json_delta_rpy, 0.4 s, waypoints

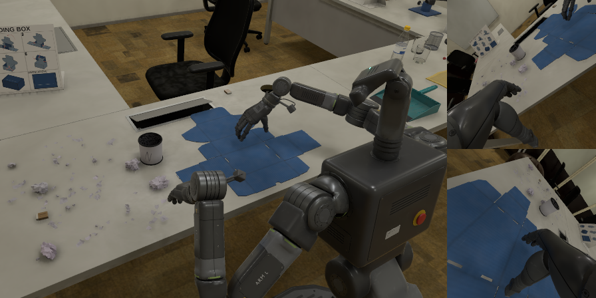R 625 -35 63, 12 -6 -99, 6 100 -5, 96, tips 15 -12 123, 21 106 124, 4 106 125, -13 107 122, -28 104 102. L 294 410 152, 0 0 -100, -100 0 0, 96, tips 15 12 123, 21 -106 124, 4 -106 125, -13 -107 122, -28 -104 102. Base. Camera -370 760 963, 66 -43 -61, -51 -86 6

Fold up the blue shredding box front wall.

{"right": {"position": {"x": -13.2, "y": -6.7, "z": 7.4}, "rotation": {"roll": 3.3, "pitch": 6.9, "yaw": -1.4}, "thumb": {"thumb_x": -0.1, "thumb_y": 0.1, "thumb_z": 0.0}, "ring": {"ring_x": 0.0, "ring_y": -0.1, "ring_z": 0.0}}, "left": {"position": {"x": 0.2, "y": -0.1, "z": -0.1}}, "base": {"forward": 0.0, "left": -0.2, "turn_left": 0.0}}
